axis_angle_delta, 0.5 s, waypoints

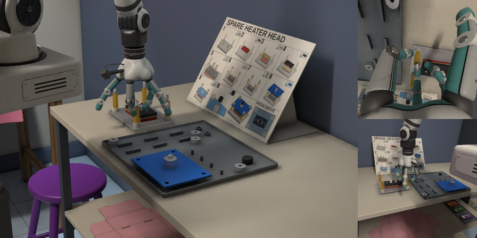R 495 139 69, 0 -3 -100, 84 55 -2, 36, tips 0 -27 147, 102 -33 137, 15 21 146, -15 21 146, -102 -33 137. Base. Camera -484 -1125 645, 63 69 -36, 74 -67 1

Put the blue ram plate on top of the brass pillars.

position: -0.3 -0.8 3.5; rotation: -0.17 0.18 -0.97 0.3; gripper: 4.0; thumb: 0.0 -0.1 0.0; index: 1.0 -0.4 -0.8; middle: 0.1 0.1 0.0; ring: -0.1 0.1 0.0; little: -1.1 -0.4 -0.8
base: 0.0 0.0 0.0
